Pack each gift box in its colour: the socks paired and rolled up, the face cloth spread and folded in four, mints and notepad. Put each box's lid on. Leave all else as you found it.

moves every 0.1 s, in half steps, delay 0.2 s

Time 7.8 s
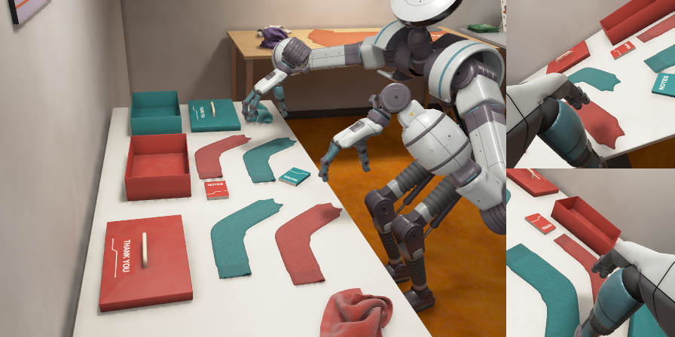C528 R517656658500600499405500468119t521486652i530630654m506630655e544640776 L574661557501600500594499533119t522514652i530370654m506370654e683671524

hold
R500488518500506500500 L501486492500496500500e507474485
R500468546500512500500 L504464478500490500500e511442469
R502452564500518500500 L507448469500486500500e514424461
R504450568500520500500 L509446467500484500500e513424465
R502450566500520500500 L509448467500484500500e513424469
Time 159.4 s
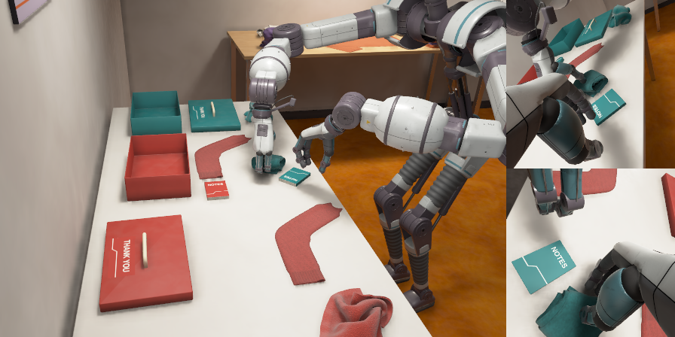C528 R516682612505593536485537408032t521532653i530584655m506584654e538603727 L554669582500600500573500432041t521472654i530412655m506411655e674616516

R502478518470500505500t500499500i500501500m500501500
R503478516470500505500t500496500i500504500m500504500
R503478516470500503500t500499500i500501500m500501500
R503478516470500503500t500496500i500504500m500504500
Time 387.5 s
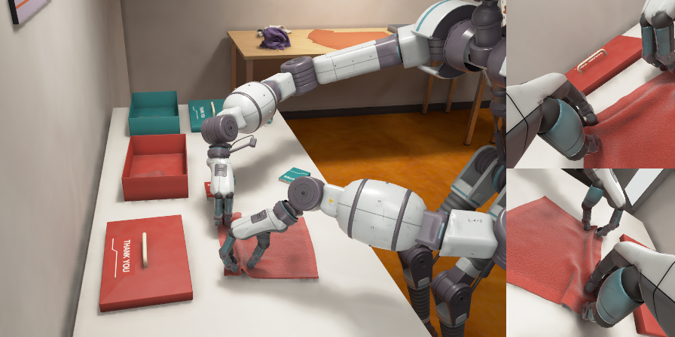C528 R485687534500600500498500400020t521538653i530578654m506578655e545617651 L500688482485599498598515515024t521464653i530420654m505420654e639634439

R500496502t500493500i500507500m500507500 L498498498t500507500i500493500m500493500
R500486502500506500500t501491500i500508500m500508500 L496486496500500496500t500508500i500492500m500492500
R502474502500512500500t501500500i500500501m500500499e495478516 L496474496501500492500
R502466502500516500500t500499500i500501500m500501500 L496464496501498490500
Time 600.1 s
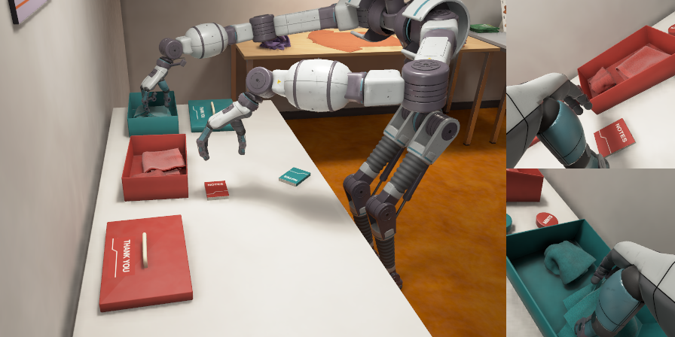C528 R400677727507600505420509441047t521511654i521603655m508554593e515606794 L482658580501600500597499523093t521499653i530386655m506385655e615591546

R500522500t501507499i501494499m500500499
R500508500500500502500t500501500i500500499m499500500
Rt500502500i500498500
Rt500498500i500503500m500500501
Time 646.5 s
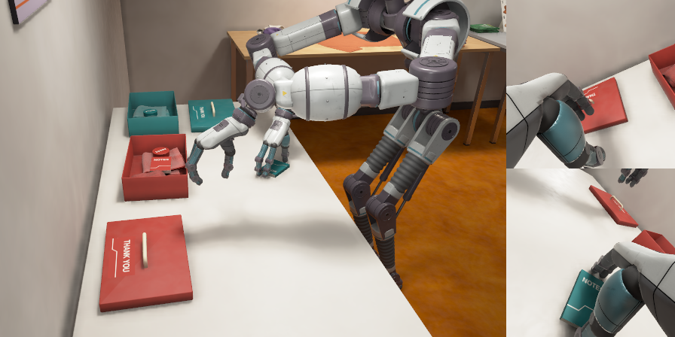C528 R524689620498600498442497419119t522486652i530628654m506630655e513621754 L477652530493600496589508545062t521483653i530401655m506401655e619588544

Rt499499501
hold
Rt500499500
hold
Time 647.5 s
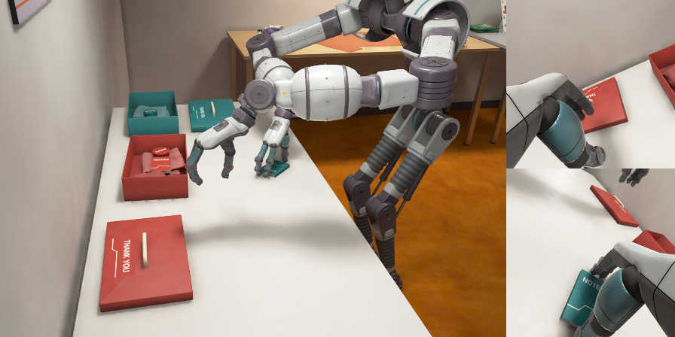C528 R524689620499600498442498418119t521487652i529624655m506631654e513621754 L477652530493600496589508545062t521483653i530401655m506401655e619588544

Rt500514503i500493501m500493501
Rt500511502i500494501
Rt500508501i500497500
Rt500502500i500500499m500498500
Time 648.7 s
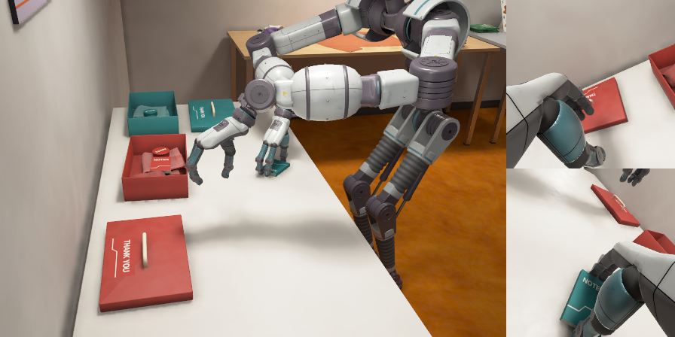C528 R524689620499600499442499418099t521500655i530616656m506621654e513621754 L477652530493600496589508545062t521483653i530401655m506401655e619588544

hold
Ri500493500
hold
hold
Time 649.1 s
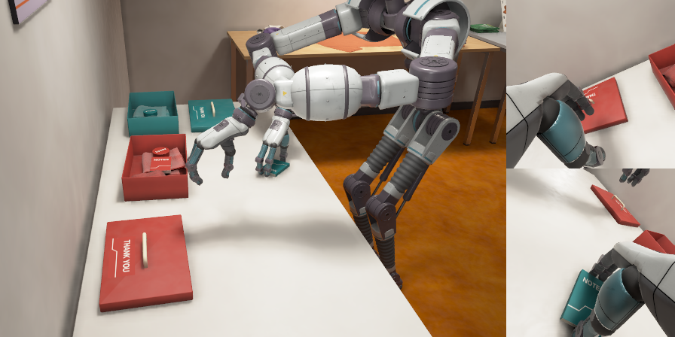C528 R524689619499600499442499418097t521500655i530616656m506620655e513621754 L477652530493600496589508545062t521483653i530401655m506401655e619588544

hold
R500498500
R500490500
R500482500i499492501m500497500
R498476502
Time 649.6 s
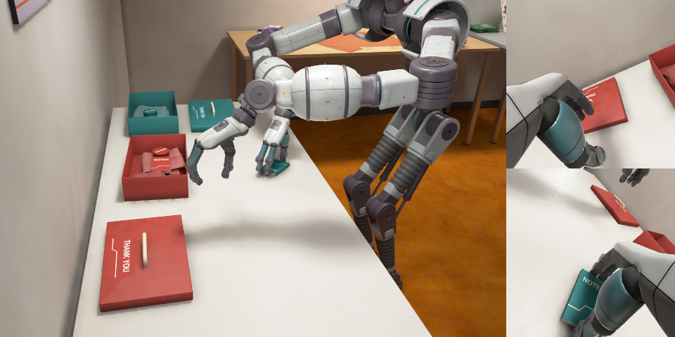C528 R524688620499600499442499418096t521501655i530617655m506619655e513621754 L477652530493600496589508545062t521483653i530401655m506401655e619588544

R493466509e491476509
R485456513e489466515
R482450518e490466519
R478452520500502500500e490468523
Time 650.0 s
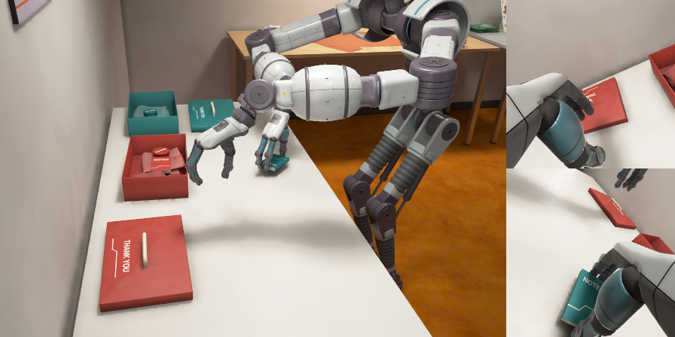C528 R523682621499600499442498418096t521501655i530617655m506618655e511618755 L477652530493600496589508545062t521483653i530401655m506401655e619588544

R471460533500506500500e493474535
R458464548500508500500e494474549
R455470556500510500500e497476556
R455470556500512500500e499478554
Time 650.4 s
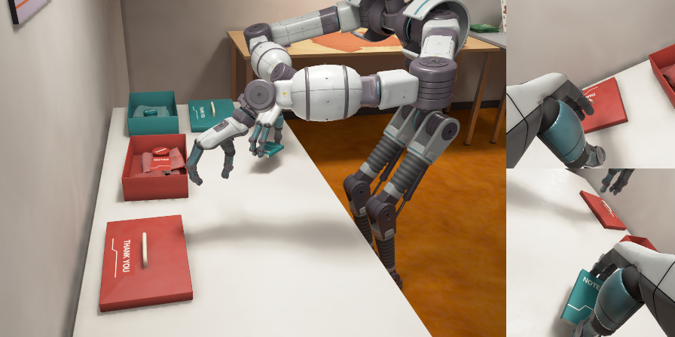C528 R517672627498600498440498420096t521501655i530617655m506618655e510611760 L477652530493600496589508545062t521483653i530401655m506401655e619588544

R453466555500512500500e501476554
R455470554502510498500e503478554
R455470554502510500500e505476552
R456472550500510500500e504476548
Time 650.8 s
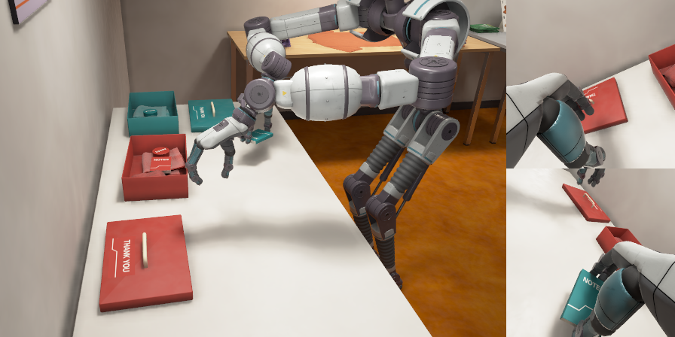C528 R507666639499600498434498425096t521501655i530617655m506618655e509606773 L477652530493600496589508545062t521483653i530401655m506401655e619588544

R473482531500508500500
R491494511
hold
hold
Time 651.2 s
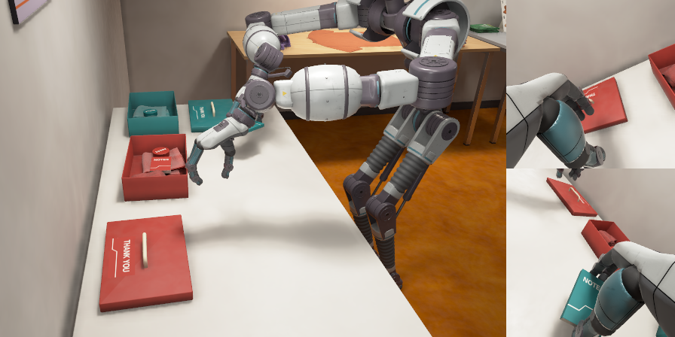C528 R500661648499600498429498429096t521501655i530617655m506618655e510602783 L477652530493600496589508545062t521483653i530401655m506401655e619588544

hold
hold
R473498529500504500500
R447494557500510500500
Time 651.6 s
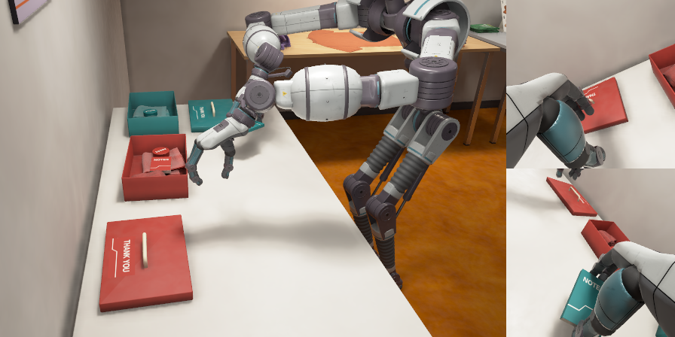C528 R500661647499600499429498429096t521501655i530617655m506618655e510602782 L477652530493600496589508546062t521483653i530401655m506401655e619588544

R434492570500512500500e516488561
R436492568500512500500t499510500i500491501e515484557
R436492566500512500500e515482553
R436492566500512500500e517486551
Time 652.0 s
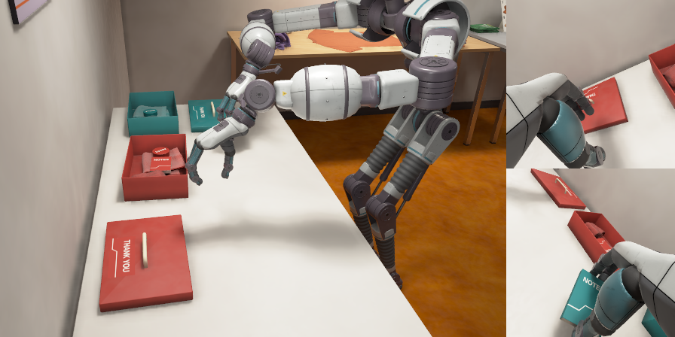C528 R489659659498600499425498434096t522501655i530617655m506618655e512600791 L477652530493600496589508545062t521483653i530401655m506401655e619588544

R436492566500512500500t501511501i499490501m501497500e517488549
R436492568500514500500e516488545
R438494568500514500500e516488541
R436490566500512502500
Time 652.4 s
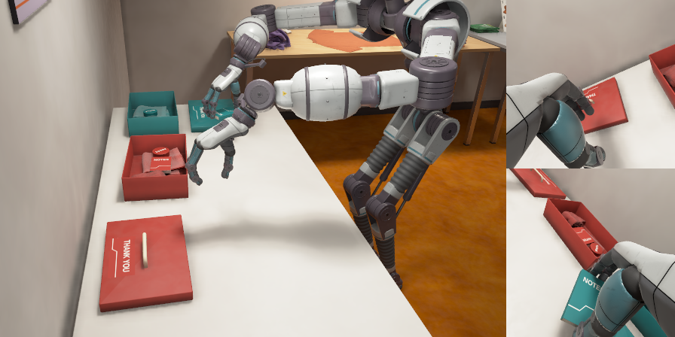C528 R475658673499600499419498442096t521501654i530616655m506618655e516597802 L477652530493600496589508546062t521483653i530401655m506401655e619588544

R436492566502512502500
R436494566502512500500
R434496566500512500500e515490529
R430500569500512500500e515490527
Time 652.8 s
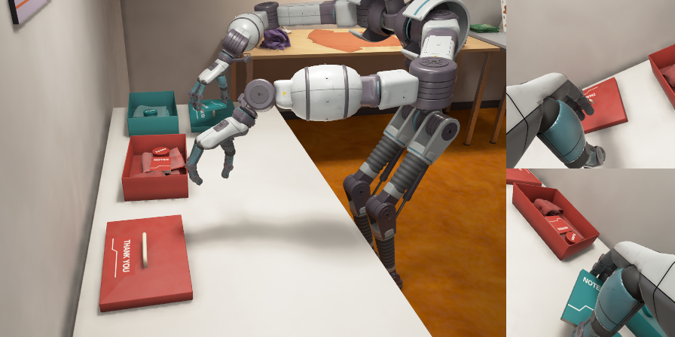C528 R461656688498600499414498450096t521501654i529616655m506618655e519595811 L477652530493600496589508545062t521483653i530401655m506401655e619588544

R428504567500512500500e512492521
R428506567500514502500e510496517
R428504567500512502500e510498517
R428502567500512500500e507498513
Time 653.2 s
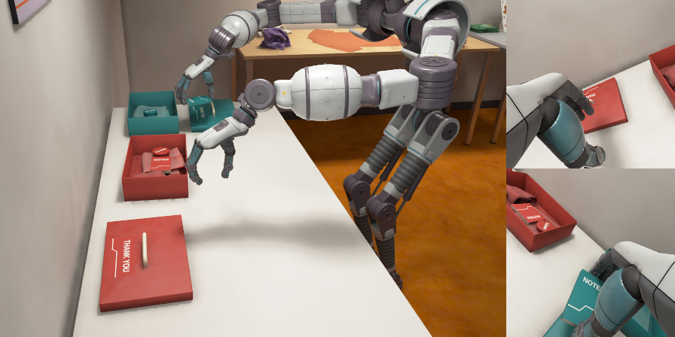C528 R446657703499600499409499458096t521501654i529616655m506618655e522593817 L477652530493600496589508545062t521483653i530401655m506401655e619588544

R428502569500512500500e505496510
R430504567500512502500e502500504
R430504567500514502500e502500502
R428504567500514502500e500496500
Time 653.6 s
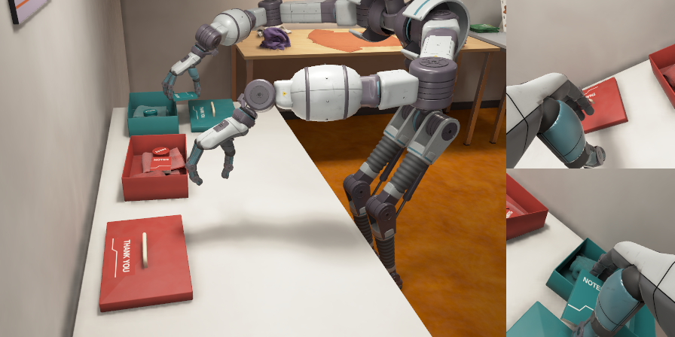C528 R428657720499600499406498467096t521501654i529616655m506618655e524593819 L477652530493600496589508545062t521483653i530401655m506401655e619588544

R428504567500512502500
R430504565502512502500
R435504554500510502500t502512501i500490501
R442510544500508502500
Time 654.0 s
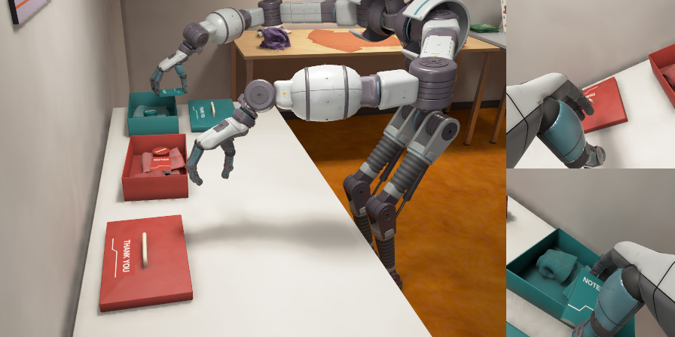C528 R414658733498600499403498475096t521501654i529616655m506618655e524592819 L477652530493600496589508545062t521483653i530401655m506401655e619588544

R445512537502506502500
R445510533502506502500
R443510535500506502500e483500469
R447512533500506500500
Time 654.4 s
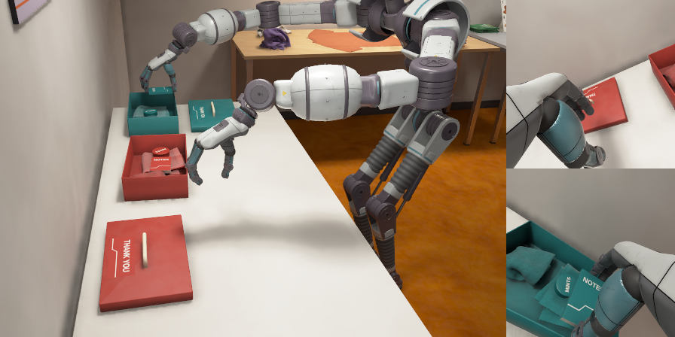C528 R401660742498600500402498481096t522501654i530616655m506618655e521594815 L477652530493600496589508545062t521483653i530401655m506401655e619588544

R468520521
R490532505
R500522500
hold
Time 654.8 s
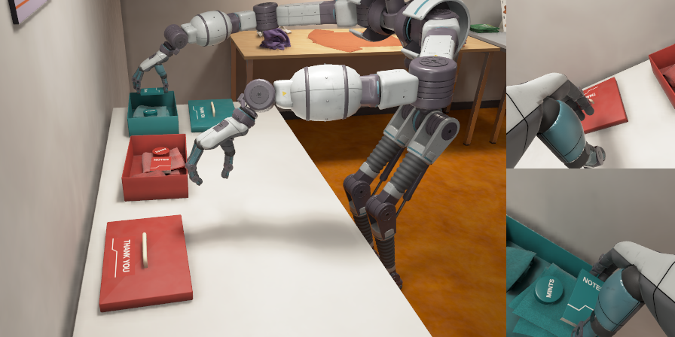C528 R392665748499600500401499484096t522501654i530616655m506618655e518595808 L477652530493600496589508545062t521483653i530401655m506401655e619588544

R502500500500500502500
hold
hold
R498522498
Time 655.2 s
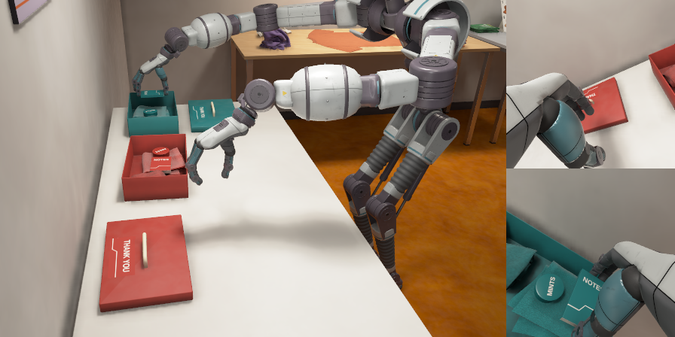C528 R393666748498600500401498484096t522501654i530616655m506618655e518596808 L477652530493600496589508545062t521483653i530401655m506401655e619588544

R498546496
R500558496
R498552496
R500540498e497512490
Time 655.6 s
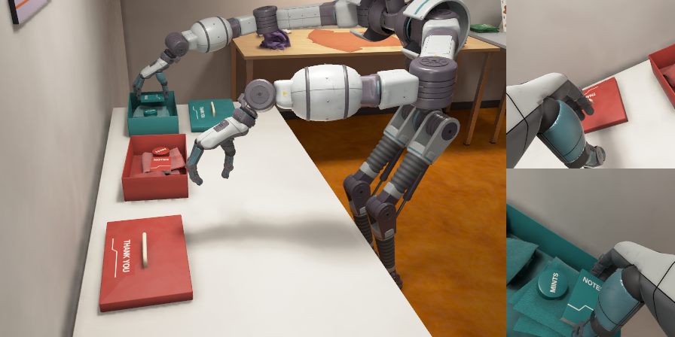C528 R392673747498600500401498484096t522501654i530616655m506618655e518599807 L477652530493600496589508546062t521483653i530401655m506401655e619588544

R500526498
R500518500t500512501i500492501m499497500
R502518500
hold
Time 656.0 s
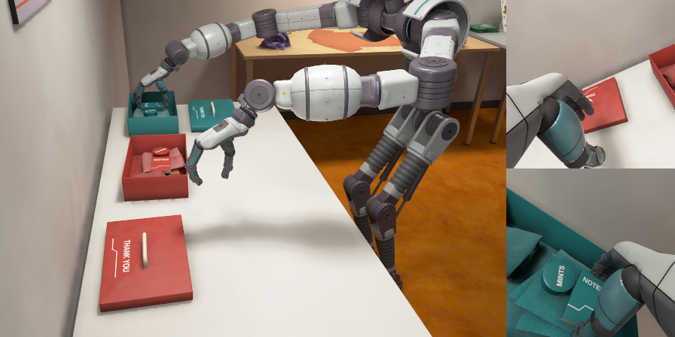C528 R392681747498600500401498484096t522501654i530616655m506618655e518602804 L477652530493600496589508545062t521483653i530401655m506401655e619588544

R500504500
hold
hold
hold
hold
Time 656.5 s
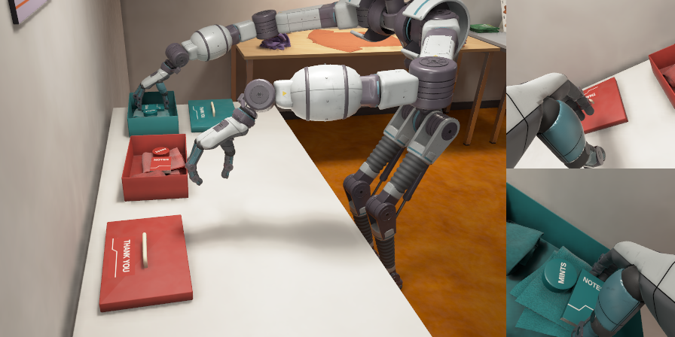C528 R392683747498600500401498484096t522501654i530616655m506618655e518603804 L477652530493600496589508545062t521483653i530401655m506401655e619588544

hold
Rm500497500
Rt500508501i500494501m500498500
Rt499500500i499500500m500501500
Rt500494499i500504499m500503499
Rt500494499i500504499
Rt500492499i500507499m500505499
Rt500495500i500505500m500504500
Rt500498500m500502501
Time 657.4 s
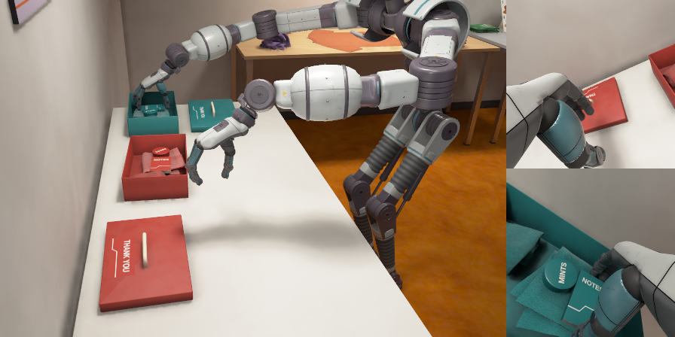C528 R392683747498600500401498484104t521496653i530620655m506621654e518603804 L477652530493600496589508545062t521483653i530401655m506401655e619588544

hold
Rt500499500i500501500m500502500
R500498500m500502500
R500488500
R500474500
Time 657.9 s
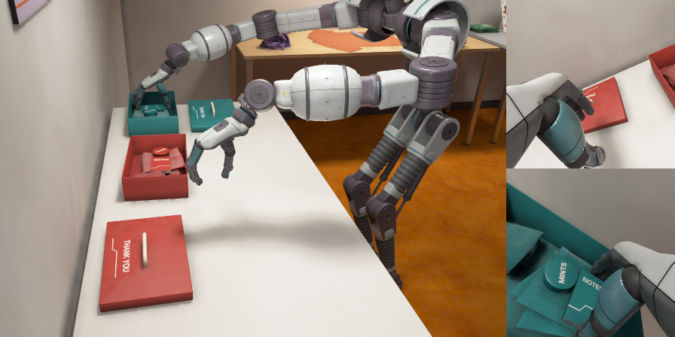C528 R392683747498600500401498484113t521491653i530625655m505624655e518603804 L477652530493600496589508545062t521483653i530401655m506401655e619588544

R500468500
R500466500
R500454500
R498442500
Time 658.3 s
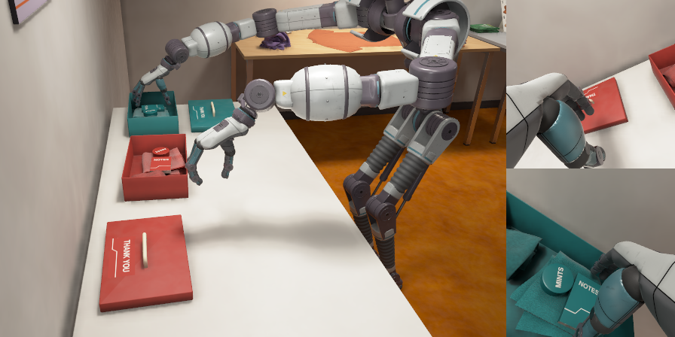C528 R392677747498600500401498484115t521491653i530625654m505625655e518602805 L477652530493600496589508545062t521483653i530401655m506401655e619588544

R498436502e499468510
R504440498t500501500i500498500m500499500e501470512
R524452494500500498500i500499500m501500500e510478525
R545470490t500504501i500497501m500499500e515484537
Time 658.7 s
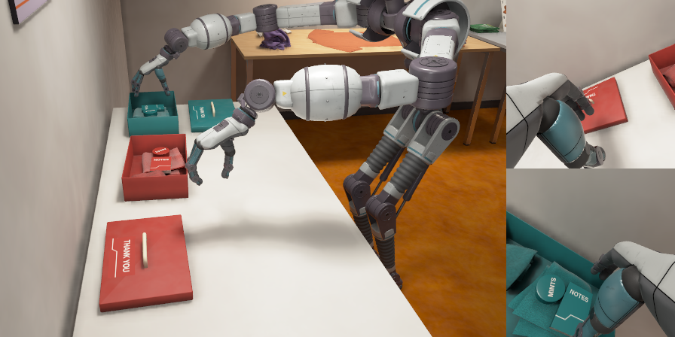C528 R392665747498600500401498484115t521491653i530625654m505625655e518597807 L477652530493600496589508545062t521483653i530401655m506401655e619588544

R555478487t500501500i500498500m500499500e520484540
R557478487t500504500i500495500m500495500
R555476485500500498500m500492500
R557480487500500496500t500504500i500496500m500494500
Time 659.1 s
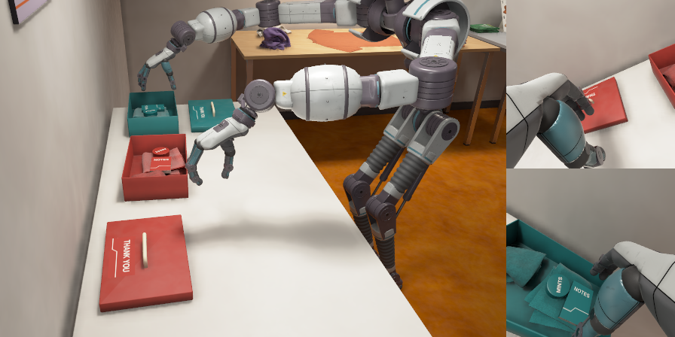C528 R402658744498600500401498484109t521494654i530622655m506624655e521593814 L477652530493600496589508545062t521483653i530401655m506401655e619588544

R555478485t500506500i500496500m500495500
R551480487t500504500i500496500m500495500
R531486493t500503500i500496500m500495500
Rt500503500i500496500m500496500
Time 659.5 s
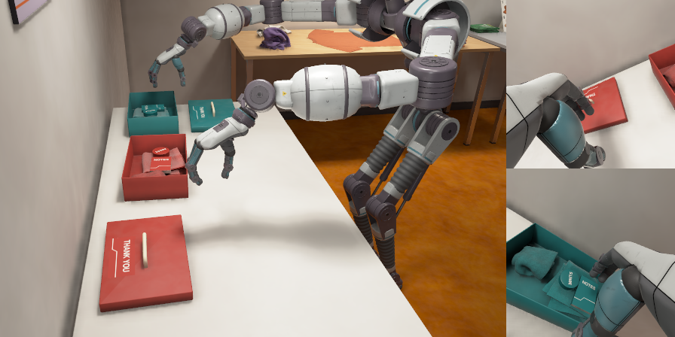C528 R414653741499600500401499484096t521500654i529616655m506617655e525591822 L477652530493600496589508545062t521483653i530401655m506401655e619588544

R500500498
Rt500499500i501500500m500499500
Rt500503500i500498500m500498500
R500500502t500499500i500499500m500499500
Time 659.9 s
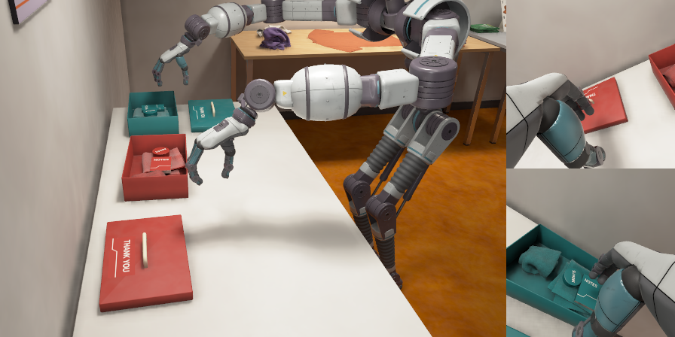C528 R417652741499600500401499484089t521503654i529612655m506612655e527590824 L477652530493600496589508545062t521483653i530401655m506401655e619588544

hold
R500500502t500505500i500496500m500498500
Rt500511500i500493500m500497499
Rt500513500i500492500m500496499
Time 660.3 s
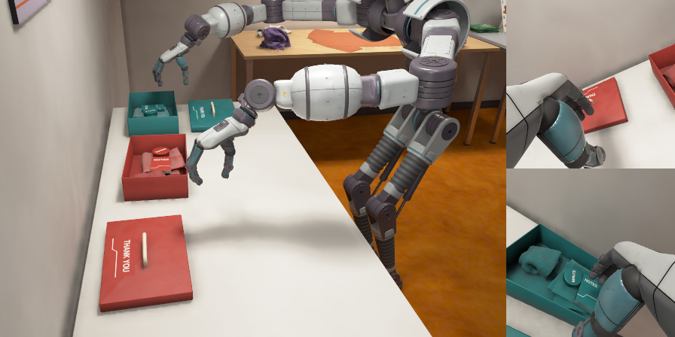C528 R417652741499600500401499484088t521503654i530611655m506611655e527590824 L477652530493600496589508545062t521483653i530401655m506401655e619588544

Rt500497499i500504500m500502500
hold
hold
hold
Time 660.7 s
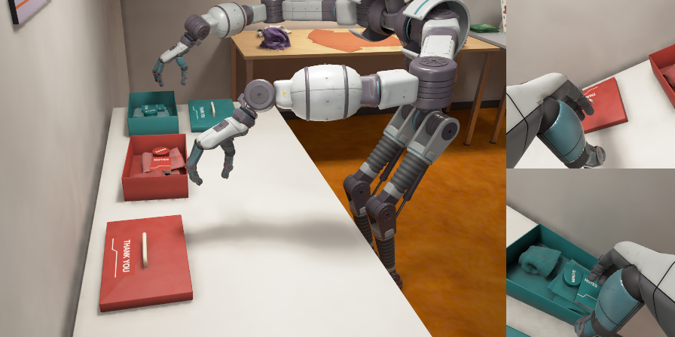C528 R417652741499600500401499484078t521510653i530607655m506609654e527590824 L477652530493600496589508545062t521483653i530401655m506401655e619588544

R528500501t500503500m500499500
R556500503500498500500t500507501i500497500m500498500e523492534
R569500504t500503500i500499500m500499500e528490540
R566498502t500504500i500496500m500496500
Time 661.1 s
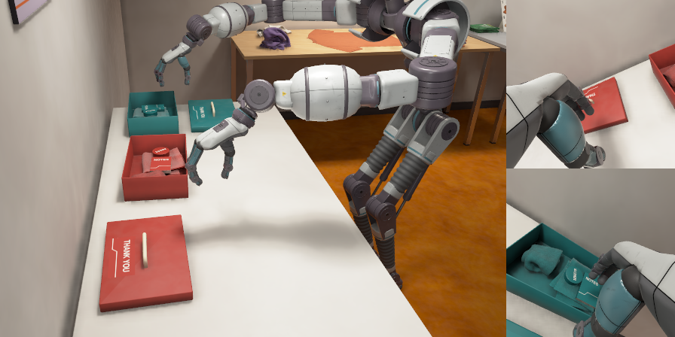C528 R422652741499600500401499484082t521508653i530611655m506610654e529589828 L476652530493600496589508545062t521483653i530401655m506401655e619588544

R566500500500498498500t500504500i500496500m500495500
R564502500t500505500i500496500m500495500
R562508502t500504500i500495500m500495500
R560514502t500504500i500495500m500495500
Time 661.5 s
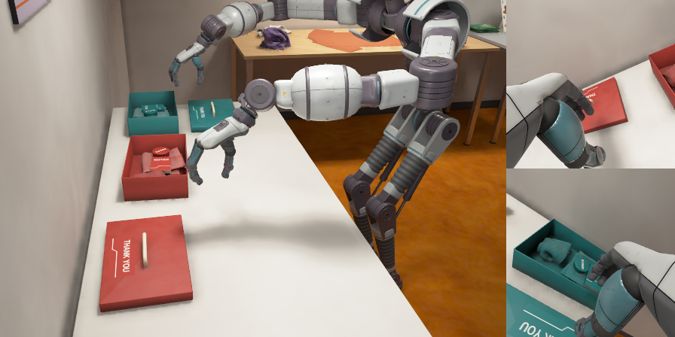C528 R435652741499600500402499483074t522512653i530607655m506606654e534589834 L477652530493600496589508545062t521483653i530401655m506401655e619588544

R560516502t500504500i500495500m500495500
R560514502i500495500m500495500e522494522
R560516500t500503500i500495500m500495500
R554514501t500501500i500499500m500499500
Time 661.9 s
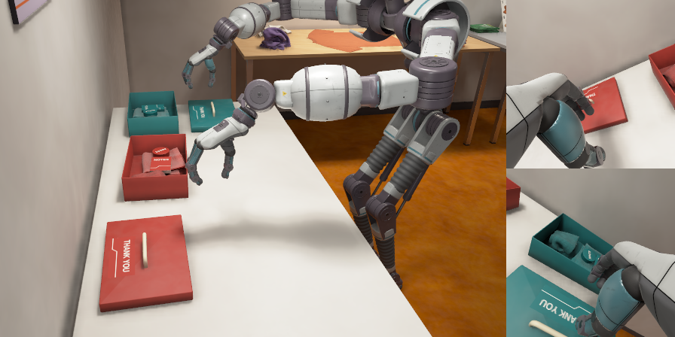C528 R448655742499600500402499483063t522517653i530601655m506600654e540589840 L477652530493600496589508545062t521483653i530401655m506401655e619588544

R534510501t500506500i500496500m500498500
Rt500501500i500498500
Rt500503500i500496500m500498500
Rt500499500i501500500m500499500
